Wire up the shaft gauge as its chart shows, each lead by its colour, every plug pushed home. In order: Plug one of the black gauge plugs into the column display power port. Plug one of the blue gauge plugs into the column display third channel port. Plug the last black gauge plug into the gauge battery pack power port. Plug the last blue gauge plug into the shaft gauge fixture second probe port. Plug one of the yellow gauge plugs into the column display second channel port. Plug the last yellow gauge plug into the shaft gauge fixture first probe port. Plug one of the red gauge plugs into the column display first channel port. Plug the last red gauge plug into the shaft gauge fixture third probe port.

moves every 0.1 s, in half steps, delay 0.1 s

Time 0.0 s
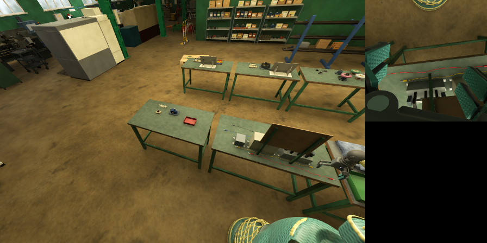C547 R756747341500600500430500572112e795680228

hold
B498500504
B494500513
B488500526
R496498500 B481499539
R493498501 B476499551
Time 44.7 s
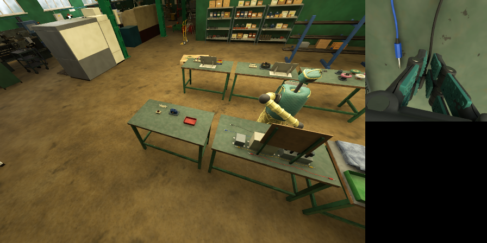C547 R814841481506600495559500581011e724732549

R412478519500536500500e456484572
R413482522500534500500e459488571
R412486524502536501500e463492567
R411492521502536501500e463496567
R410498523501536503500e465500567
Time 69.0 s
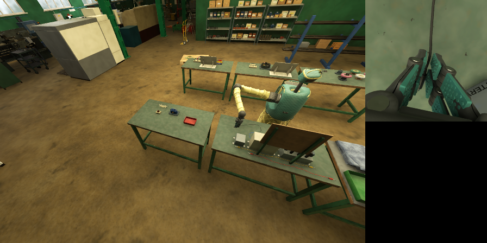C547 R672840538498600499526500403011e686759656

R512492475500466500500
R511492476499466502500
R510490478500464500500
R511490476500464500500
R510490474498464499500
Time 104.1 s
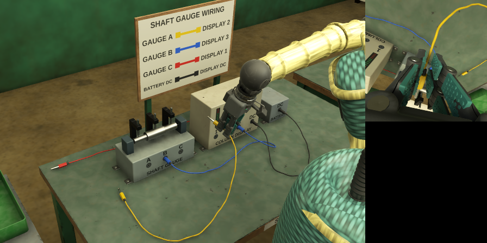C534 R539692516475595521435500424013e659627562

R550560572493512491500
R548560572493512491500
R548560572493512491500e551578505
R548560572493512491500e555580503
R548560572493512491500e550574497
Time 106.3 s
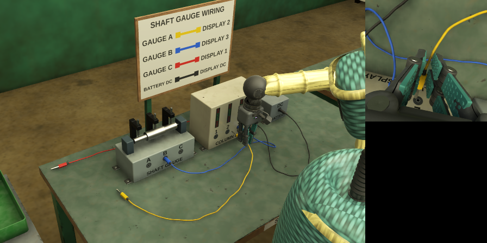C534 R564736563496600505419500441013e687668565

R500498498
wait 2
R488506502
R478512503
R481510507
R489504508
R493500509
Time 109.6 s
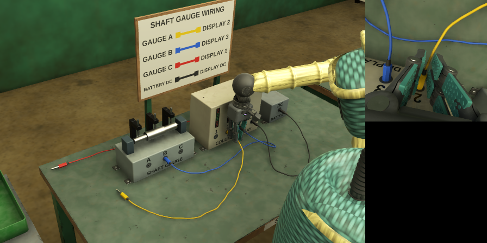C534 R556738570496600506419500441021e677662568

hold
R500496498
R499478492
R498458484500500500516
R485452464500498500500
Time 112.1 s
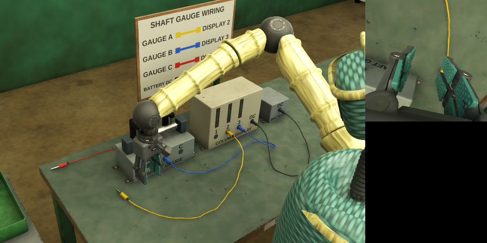C534 R473727497499600503427501432048e575627553

R433522483e441522478
R452516490e460516485
R469512496e477512491
R484504498
hold
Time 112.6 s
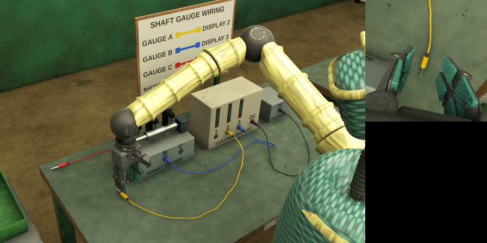C534 R459732494499600502428501431048e560632547

hold
hold
hold
hold
R502500502
R503502504
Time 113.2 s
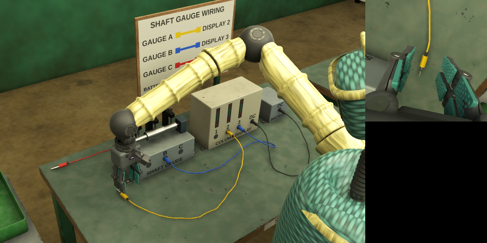C534 R459731493499600502428500430048e559632547

hold
R500500500
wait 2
R500518498500498500482
R499538496
R497554496500500500500e484526504
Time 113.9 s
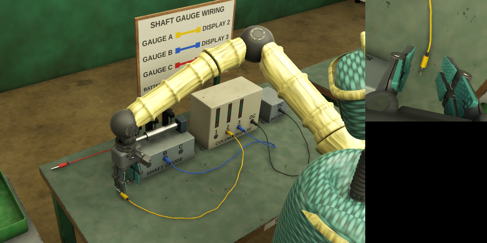C534 R460733494498600502429500430047e559633547

R497558496e482532504
R500550498e486524502
R500538498e490518501
R500526500e494514503
R500518500
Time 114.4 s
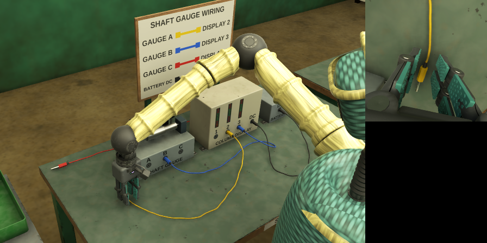C534 R459747493499600502429500430030e555639547

R500514500
R500510498
hold
hold
R502506500500500500490
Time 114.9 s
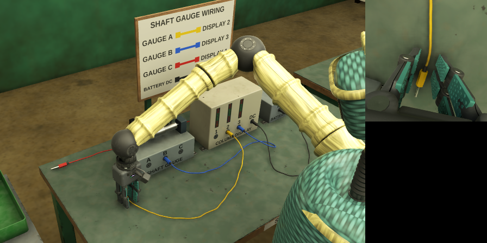C534 R459750493498600502429500430030e554641547

R502506500500500500490
R502506498500500500490
R500506498500500500490
R500504498502500500490
R500504500502500500493
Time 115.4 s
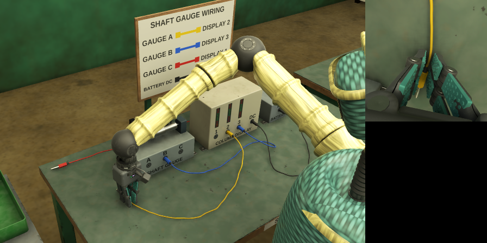C534 R459750493499600501429500430013e554641548

R500504500500500502494
R500504500500500502494
R500492500
R500472500e508486499
R508448497500502500500e518476502
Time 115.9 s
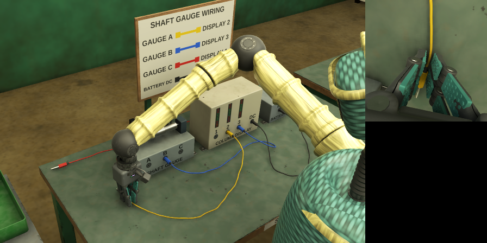C534 R459749493498600502429500430012e554640547

R523434491e529464502
R539430487500504500500e539456503
R554430481500508498500e547452506
R569434491500508498500e560454512
R580448510500510498500e575460520
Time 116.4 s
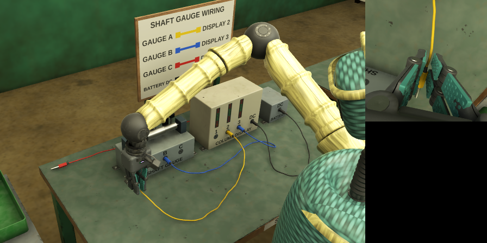C534 R469731490498600502425500433012e564630549

R581472532500510498500e581478530
R573498551500508498500e579498536
R558516559500508498500e567510535
R541524553500506498500e550514528
R524528543500504498500e529516520
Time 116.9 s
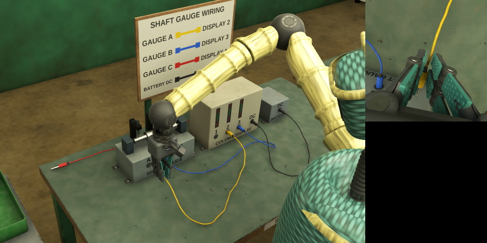C534 R488728502498600502420500440012e585626557

R504532534e508520513
R494532527
R492528517
R495516509
hold
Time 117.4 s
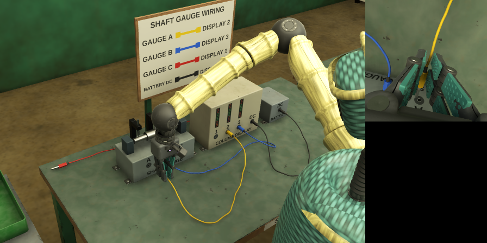C534 R489736509499600502420500441012e587630560

hold
R498500498
hold
R494502499
R488506502
R482508502
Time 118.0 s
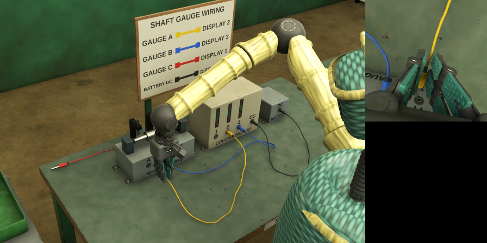C534 R488736510499600502420500441012e586631560

R482508502
R488506504
R493502507e499510504
R493500509
R493500509
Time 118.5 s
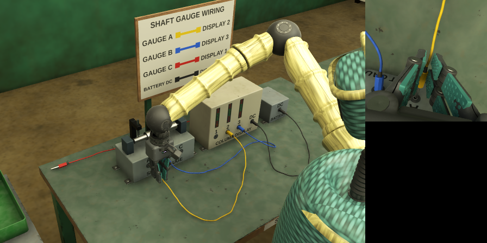C534 R484738511499600502420500441012e583632560

R495500505
hold
hold
R493500507
R488500516
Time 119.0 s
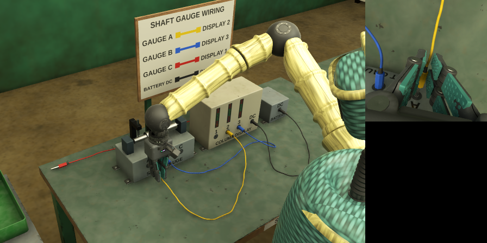C534 R483738512499600502419500441012e583633560

R484500518
R485500520
R486500518
R484500518e501508504
R486500516e501508504
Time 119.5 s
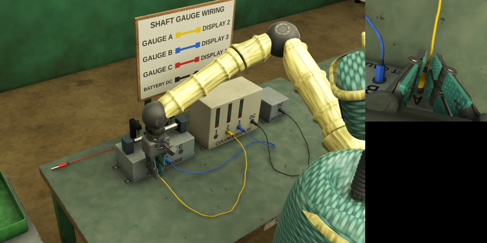C534 R481738516500600501419500441012e582634560

R490500513
R491500511
hold
hold
R497500504
R502500498
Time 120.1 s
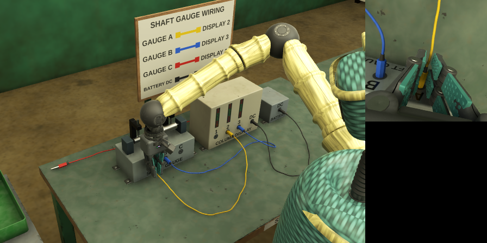C534 R480738517500600501419500441012e582635561

hold
R501500496
hold
hold
R500500498500500500520
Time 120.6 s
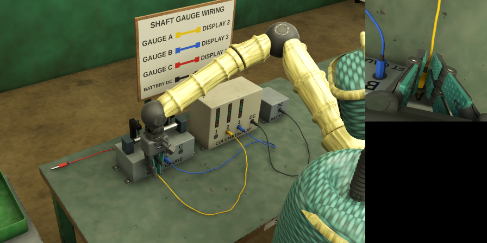C534 R480738517499600502419500441012e583634560

hold
hold
hold
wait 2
R502494498
R500484498e502486502
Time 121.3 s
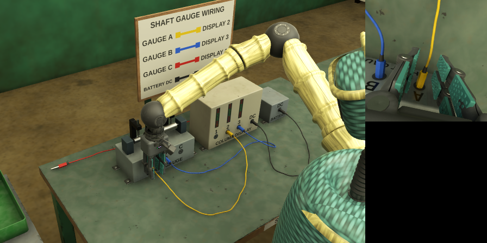C534 R480738517499600502419500441033e582634560

R500468500e500470502
R500454500e502456500
R500450498e504454499
R500454498e502458500
R500460500e500460500
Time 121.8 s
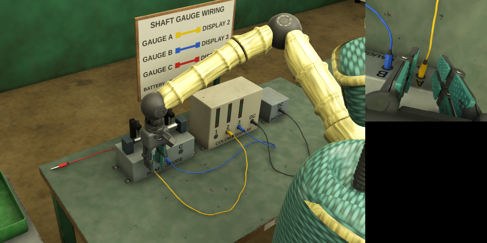C534 R480728517499600502419500441033e583625560

R500462500e500462500
R500462500e500462500
R500470500e498466502
Re496480503
hold
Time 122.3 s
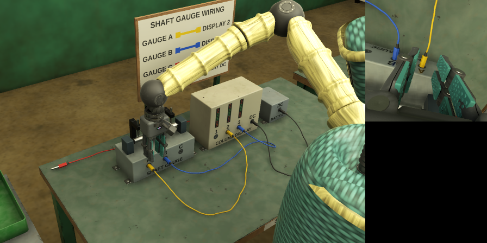C534 R480718517499600502419500441033e583615560

hold
hold
R500496498
R497498496500500500517
R485496480500492500500
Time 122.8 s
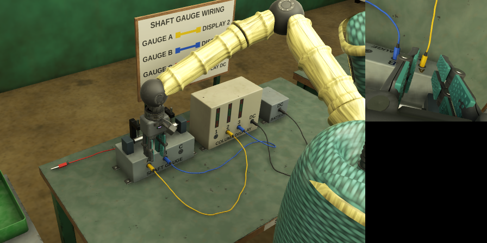C534 R480718517499600502419500441033e583614560

R470492460500482500500e464498485
R453488436502474502500e444500475
R441484421502468502500e431500467
R436482416500466500500e426500459
R434482416500464502500e426502457
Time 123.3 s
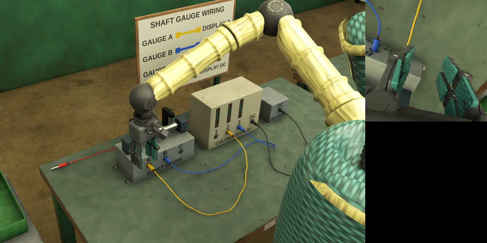C534 R471716504498600502432500427050e571614555

R434484426500464502500e432508461
R434486440500462502500e437514464
R432488463500462502500e448518471
R433490483500462502500e457522477
R434494507500464502500e466528486
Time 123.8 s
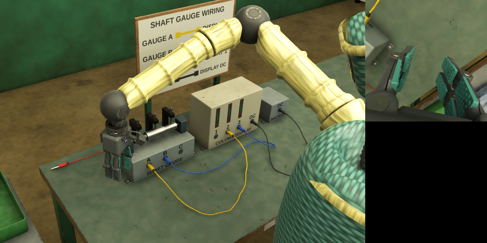C534 R452711486497600502462501408050e553616544

R435494527500464502500e473530492
R434496549500462502500e480534499
R434498567500462502500e482538502
R436500579500464502500e484540504
R437500585501466504500e484540502
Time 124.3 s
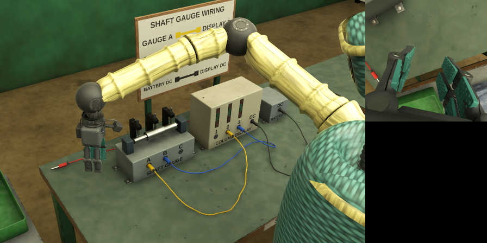C534 R434710495496600500497500400050e544626541

R437500589501466504500e479540497
R437500591500464502500e475542491
R437500591500464502500e470540484
R437502591503466504500e463542477
R437506589503466504500e457546467
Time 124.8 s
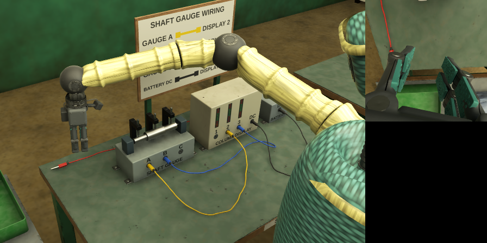C534 R416710519495600497531499405050e537638539

R439514585502466502500e450550454
R451542569502474502500e450558456
R464570549502484502500e461564463
R480576529502492502500
R489568511
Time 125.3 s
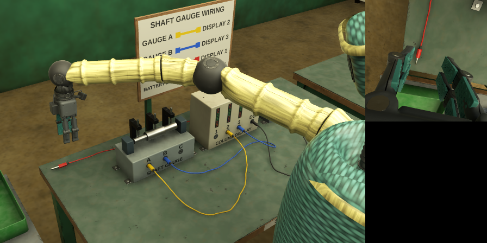C534 R401719539495600495555498417050e524654528

R496550503
R498532502
R498514502
R500506500
hold
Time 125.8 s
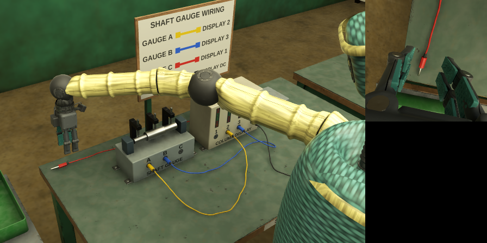C534 R400731541495600496556499417050e521660525

hold
R500524500500500500476
R500552500
R500566498
R498562500
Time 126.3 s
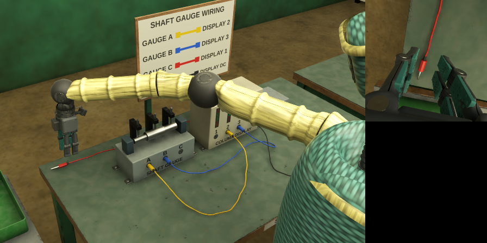C534 R400737541495600496556499417026e521664525

R500548498
R500530498e504524499
R500518500
R502516500
hold
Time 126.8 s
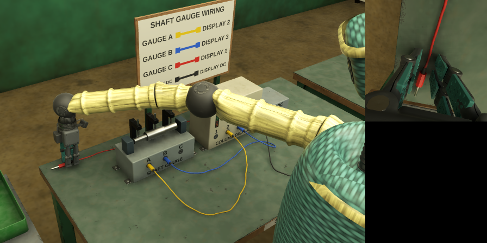C534 R400749540494600496556499417026e520671524

hold
R500504500
hold
R500504500500500500490
R500504500500500500490
R500504500500500502490
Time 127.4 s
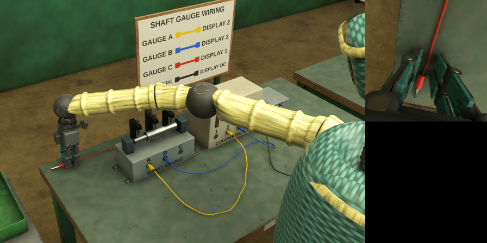C534 R400750540495600496556500417018e520671523

R500502500500500502485
hold
hold
R498498500
R498478500
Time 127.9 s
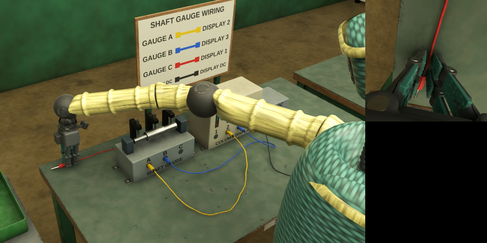C534 R400750540494600496556500417013e520671524

R498454498
R497430496498500502500
R493416493495500505500
R487406490493500509500e512458515
R484398486491502511500e514456516
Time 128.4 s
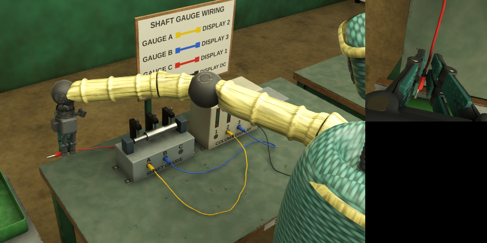C534 R398733539491599494556500417013e522663526

R485396478492504513500e517450518
R488396469490506515500e525448525
R491398463488510518500e531450532
R493398463488512518500e532450530
R493400459488514520500e536452530
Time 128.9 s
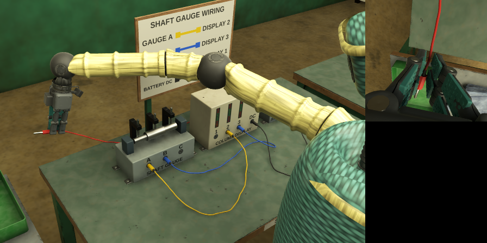C534 R395705532476596487551501414013e528649532

R492400455489514522500e538452529
R494400454489514522500e536454526
R494400454489514522500e533454520
R498404454489516522500e535454520
R502402451491516521500e537452517
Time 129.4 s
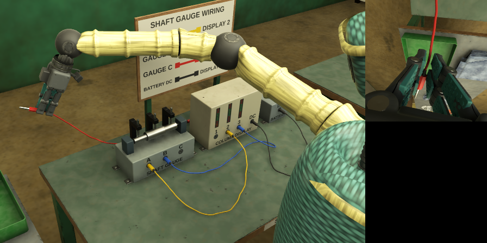C534 R393677519456588482538501407013e538635539

R507404449493514521500e536448513
R515408444492514519500e540444511
R524414440494516517500e544444510
R532422437496514517500
R537432441496514515500
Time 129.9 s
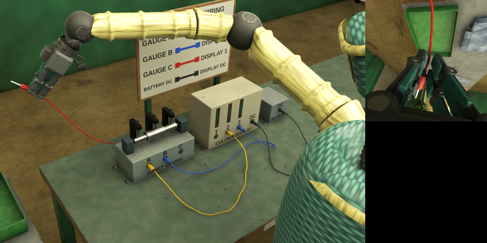C534 R398652504438577486523500403013e548620542

R541440442497512510500
R545450442497510508500e538444495
R547456441499510506500e537448493
R551462443499510506500e539446489
R557466442499510504500e541444487
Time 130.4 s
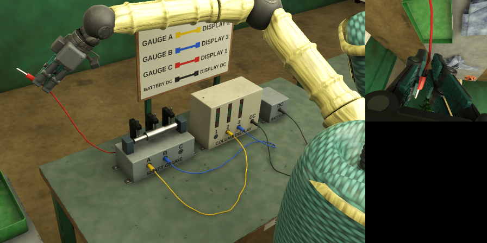C534 R410637488429570492512500401013e560603541

R561472442500510502500e538446485
R561474442500510502500e536448483
R561478442500510502500e536452481
R563480441500508500500e536454479
R563482443500508500500e533454477
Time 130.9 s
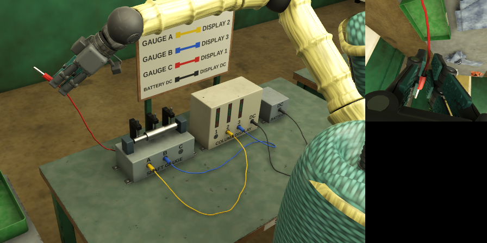C534 R427630472426568499502500400013e571588537

R563482443500508500500e533454475
R563480443500508500500e533456473
R563480443500510500500e531458472
R563480443500510502500e530458470
R563482441500508502500e530458468
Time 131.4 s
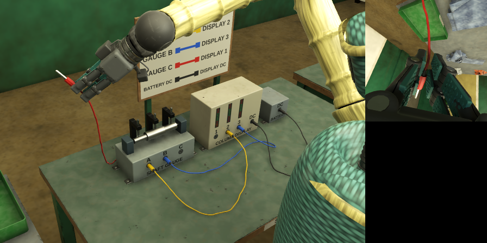C534 R445625457425566505493500400013e581575530

R563480441500508500500e530458466
R563480441500510500500e527460462
R563482441500510500500e529460460
R563482441500508500500e529462460
R565480443500508500500e529462458
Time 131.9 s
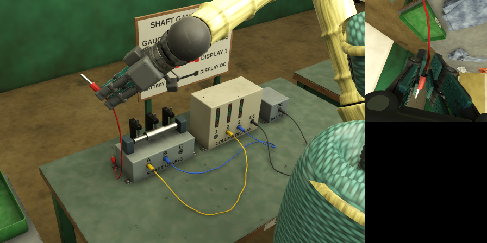C534 R463620441425565512485500401013e589564520

R563482445500510502500e529464458
R556484448500508502500
R547486457500506500500
R534490467500504498500
R522492481500504500500e508490485
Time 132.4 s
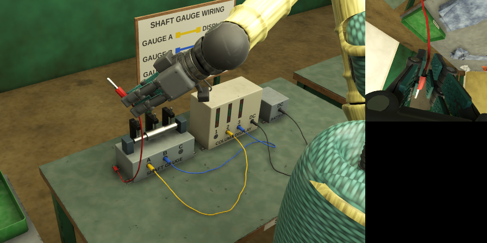C534 R479616428425564517478500403013e597554509

R509496491
hold
hold
hold
hold
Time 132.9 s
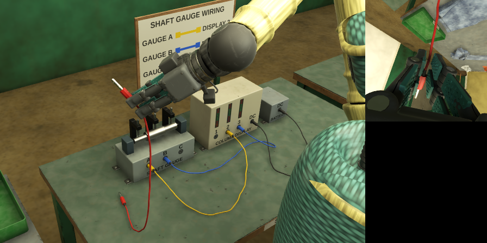C534 R481615426425564518476500403013e598553507

R510516517499502496500
R523536537499506492500
R536550558497508490500e521516540
R543560569496512488500e523522549
R544566573496512486500e525524549
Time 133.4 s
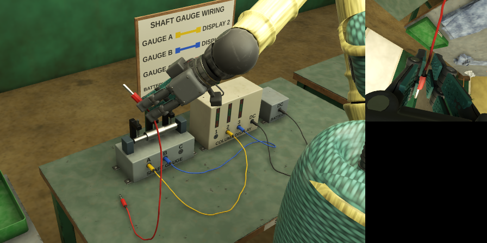C534 R486624436430568520472500404013e602555512

R544568573496512484500e527526549
R546566571494512485500e527528549
R546568573494514487500e529528549
R546566573496514486500e529530549
R546566571496512486500e529534549
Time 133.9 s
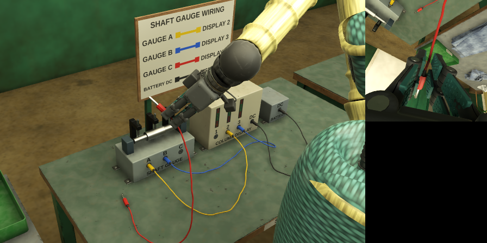C534 R499642456442577524461499408013e609562526

R546566571494512487500e531536550
R546566573494512487500e533540550
R546566573494512487500e535542548
R546566571494514487500e535546548
R546566571494514487500e537548548
